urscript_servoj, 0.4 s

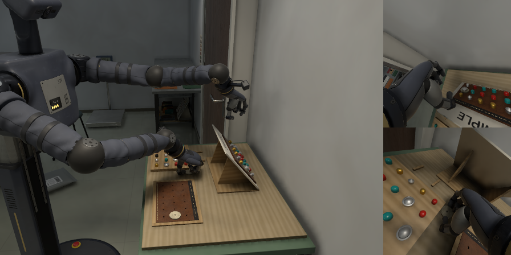R joints 68 9 -92 75 -132 45 -131, 573 113 10, -6 14 -99, 84 54 3, 17, tips 17 23 107, 17 68 108, 6 44 71, -10 40 63, -21 39 57. L joints 82 13 -64 46 30 -98 80, 738 234 214, 0 1 -100, -53 -85 -1, 29, tips 16 -17 107, 16 -78 108, 6 -44 74, -10 -40 66, -21 -39 60. Torso joints 736. Base. Camera 782 -857 625, -19 90 -39, 98 21 1
servoj([1.1800, 0.1592, -1.6001, 1.3047, -2.2973, 0.7789, -2.2921]) # right
rq_move(209) # right
set_thumb([0.017, 0.023, 0.107]) # right
set_index([0.017, 0.068, 0.108]) # right
set_middle([0.006, 0.044, 0.071]) # right
set_ring([-0.010, 0.040, 0.063]) # right
set_little([-0.021, 0.039, 0.057]) # right
servoj([1.4393, 0.2334, -1.1218, 0.8084, 0.5260, -1.7025, 1.4012]) # left
rq_move(178) # left
set_thumb([0.016, -0.017, 0.107]) # left
set_index([0.016, -0.078, 0.108]) # left
set_middle([0.006, -0.044, 0.074]) # left
set_ring([-0.010, -0.040, 0.066]) # left
set_little([-0.021, -0.039, 0.060]) # left
set_torso([0.736])
set_base([0.000, 0.000, 0.0000])

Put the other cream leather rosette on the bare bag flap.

servoj([1.2000, 0.1658, -1.5933, 1.3286, -2.2838, 0.8011, -2.2882]) # right
rq_move(250) # right
set_thumb([0.017, 0.028, 0.105]) # right
set_index([0.018, 0.062, 0.105]) # right
set_middle([0.006, 0.044, 0.067]) # right
set_ring([-0.010, 0.040, 0.059]) # right
set_little([-0.021, 0.039, 0.054]) # right
servoj([1.4390, 0.2341, -1.1217, 0.8099, 0.5260, -1.7033, 1.4016]) # left
set_thumb([0.016, -0.016, 0.107]) # left
set_index([0.016, -0.077, 0.108]) # left
set_ring([-0.010, -0.040, 0.065]) # left
set_base([0.000, 0.000, 0.0003])
